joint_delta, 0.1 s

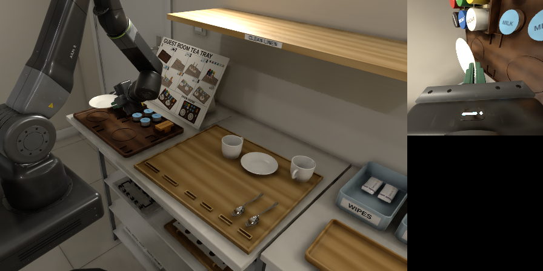R joints -5 43 98 68 64 -45, 449 199 962, -6 83 -56, 3 -56 -83, 4. Torso joints 508. Base. Camera -119 -700 1459, 66 54 -52, 65 -76 4

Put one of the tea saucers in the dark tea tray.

R446529502560457476496 B500500500
